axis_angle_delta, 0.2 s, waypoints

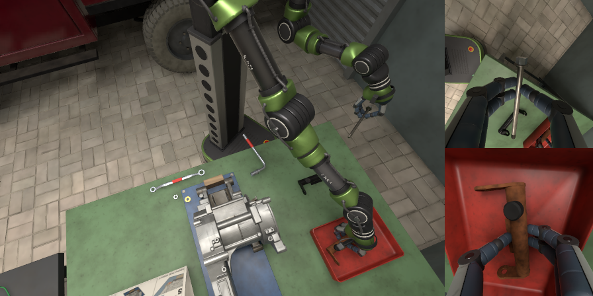R 721 -288 801, 8 -3 -100, -94 34 -9, 22, tips 0 -19 144, 12 20 146, -12 20 146. L 512 129 951, 14 0 -99, 99 1 14, 4, tips 0 10 143, 12 -11 145, -12 -11 145. Base. Camera 438 -588 1682, -32 30 -90, 75 66 -5

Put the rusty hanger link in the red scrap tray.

right position: -0.1 0.0 -0.1; rotation: -0.79 -0.40 -0.47 0.1; gripper: 2.5; thumb: 0.0 -0.2 0.0; index: 0.0 0.2 0.0; middle: 0.0 0.2 0.0
left position: 0.0 0.0 0.0; rotation: -0.88 0.47 0.03 0.1; gripper: 0.0; thumb: 0.0 -2.0 -1.1; index: 0.0 1.8 -0.9; middle: 0.0 1.9 -0.9
base: 0.0 0.0 0.0
